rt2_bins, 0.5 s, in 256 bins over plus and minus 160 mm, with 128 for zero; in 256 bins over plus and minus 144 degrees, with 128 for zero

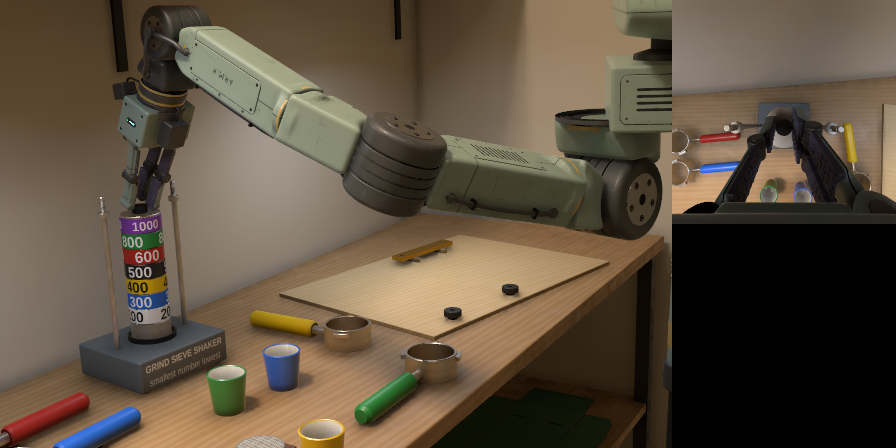R 859 78 261, 39 -19 -90, -44 -90 0, 21. Base. Camera 278 1260 509, 24 -94 -23, -97 -23 -5

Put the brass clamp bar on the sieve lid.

0 126 129 129 128 128 128 190 128 128 128
